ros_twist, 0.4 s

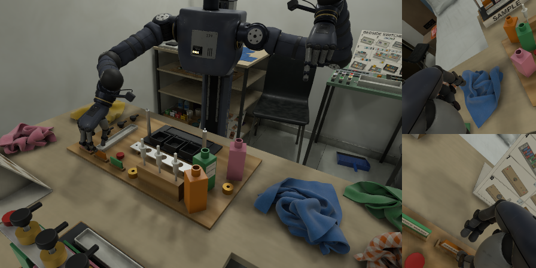R 698 -137 869, 0 0 -100, 98 -20 0, 20, tips 15 30 123, 23 65 125, 6 66 125, -10 40 65, -21 39 59. L 413 450 1129, 0 0 -100, -100 0 0, 72, tips 15 12 123, 15 -105 124, 6 -44 74, -10 -40 67, -21 -38 60. Base. Camera 1227 435 1357, -80 -31 -52, -38 92 3

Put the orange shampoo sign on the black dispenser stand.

right_twist: {linear: {x: -0.002, y: -0.001, z: -0.013}, angular: {x: 0.00, y: 0.00, z: 0.00}}
right_gripper: {position: 0.023}
right_thumb: {thumb_x: 0.000, thumb_y: 0.006, thumb_z: 0.000}
right_index: {index_x: 0.000, index_y: -0.008, index_z: 0.000}
right_middle: {middle_x: -0.002, middle_y: -0.006, middle_z: 0.000}
right_ring: {ring_x: 0.000, ring_y: 0.000, ring_z: 0.000}
right_little: {little_x: 0.000, little_y: 0.000, little_z: 0.000}
left_twist: {linear: {x: 0.000, y: 0.000, z: 0.000}, angular: {x: 0.00, y: 0.00, z: 0.00}}
left_gripper: {position: 0.072}
left_thumb: {thumb_x: 0.000, thumb_y: 0.000, thumb_z: 0.000}
left_index: {index_x: 0.000, index_y: 0.000, index_z: 0.000}
left_middle: {middle_x: 0.000, middle_y: 0.000, middle_z: 0.000}
left_ring: {ring_x: 0.000, ring_y: 0.000, ring_z: 0.000}
left_little: {little_x: 0.000, little_y: 0.000, little_z: 0.000}
cmd_vel: {linear: {x: 0.000, y: 0.000}, angular: {z: 0.000}}
